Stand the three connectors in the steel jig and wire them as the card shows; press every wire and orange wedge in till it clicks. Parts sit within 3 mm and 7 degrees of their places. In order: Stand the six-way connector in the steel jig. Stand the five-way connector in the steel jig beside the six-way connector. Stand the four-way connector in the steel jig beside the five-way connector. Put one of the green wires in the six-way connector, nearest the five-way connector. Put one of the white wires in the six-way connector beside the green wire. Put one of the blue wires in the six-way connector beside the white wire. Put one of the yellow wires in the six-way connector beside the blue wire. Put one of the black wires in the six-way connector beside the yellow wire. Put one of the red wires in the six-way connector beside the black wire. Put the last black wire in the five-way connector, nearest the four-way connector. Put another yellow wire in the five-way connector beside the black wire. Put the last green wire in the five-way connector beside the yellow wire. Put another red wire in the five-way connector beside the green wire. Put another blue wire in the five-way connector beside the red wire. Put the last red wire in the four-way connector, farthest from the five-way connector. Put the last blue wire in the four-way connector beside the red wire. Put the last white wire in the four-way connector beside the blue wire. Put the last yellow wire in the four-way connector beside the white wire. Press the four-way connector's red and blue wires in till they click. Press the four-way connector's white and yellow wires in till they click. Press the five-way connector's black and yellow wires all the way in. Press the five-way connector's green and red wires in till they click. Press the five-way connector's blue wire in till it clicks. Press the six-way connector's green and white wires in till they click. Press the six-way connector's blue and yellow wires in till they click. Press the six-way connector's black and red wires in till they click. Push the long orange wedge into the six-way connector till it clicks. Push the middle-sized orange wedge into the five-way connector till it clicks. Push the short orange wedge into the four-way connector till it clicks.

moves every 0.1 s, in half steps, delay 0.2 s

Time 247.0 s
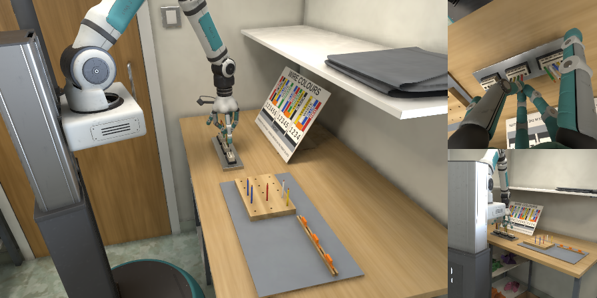C528 R497632532500600500589500545001t500493646i600468640m505506647r493507647l411471645e455484497

Rt500502499m499499499r502497498
Rt500499500m500501500r500501500
Rr499501500
R500488498t500499500m501501500
R500472496t500499500r499500500
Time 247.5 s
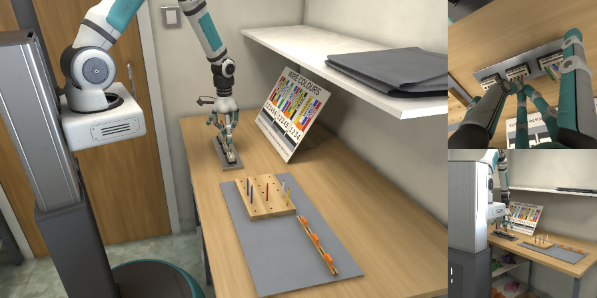C528 R497632532500600500589500545002t500492646i600468640m505507647r493508647l411471645e455484497

R501446488t500497500i502499499m502503500r498502500l497499499
R504430474500502500500t500493499i505498496m504506499r497505499l490497495
R510442443500506500500t500491500i506498495m505508500r496507499l487496493
R515468415500508500500r497505500l487496492
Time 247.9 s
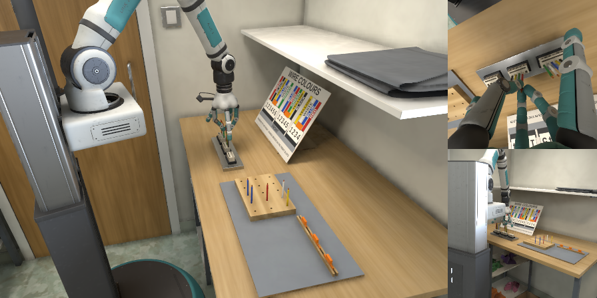C528 R497627531500600500589500545005t500490647i600467640m506508647r492509647l411471645e452480494

R518490400500508500500i511497491r499503500l487496491
R520498398500510500500l489497492
R518502396500512500500l491498493
R518502396500512500500i504499496l495499496
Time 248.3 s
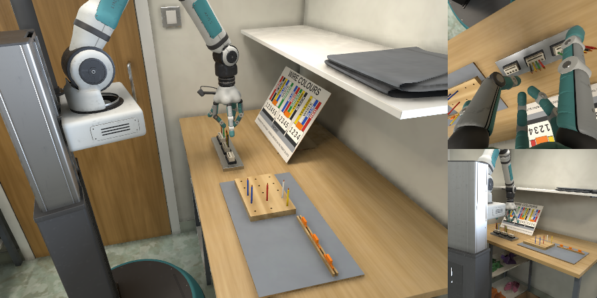C528 R500619515500600500592500540021t500482646i603466638m511515647r489515647l396466637e449474484

R518502396498512500500i502499498
R520500396498512500500l499499499
R518502396498512500500
R518502396498512500500
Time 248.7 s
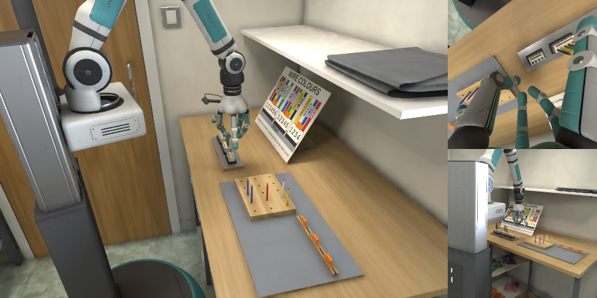C528 R505619493500600501595500532021t500481647i612464630m511516647r489515646l388464630e451472474

R520502396498510498500
R520500396498508498500
R518500400500506500500
R517504408500504500500
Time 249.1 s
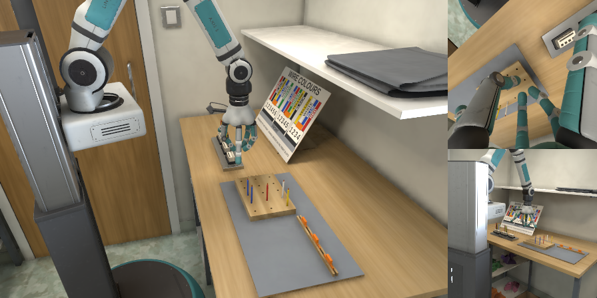C528 R509620471500600500597500524021t500481647i613463629m511516647r489515646l388463629e453472464

R512522429
R508538451
R502552476
R499556492
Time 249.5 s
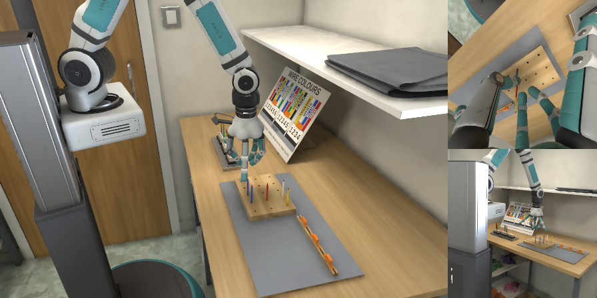C528 R513622452500600501598500521021t500481647i613463629m511516647r489515646l387463629e457474455

R498546500
R498528500
R498512500
hold
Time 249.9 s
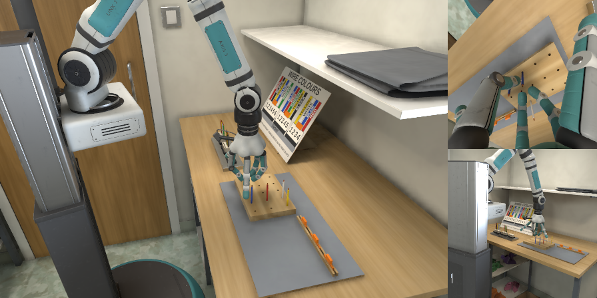C528 R513633449500600500598500521021t500481647i613463629m511516647r489515646l387463629e465481453

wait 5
R498498500
hold
hold
R498502500t500502500m498497499r501499500
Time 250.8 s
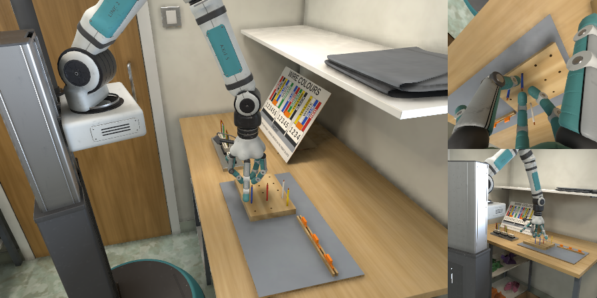C528 R513635449500600500598500521021t500481647i613463629m511516647r489515646l387463629e466482453

R498504500500502500500t500505500m497495499r503496500
R498504500
Rt500505500m497496500r503496500
Rt500505500m497496500r503496500
Rt500505500m497496500r503496500
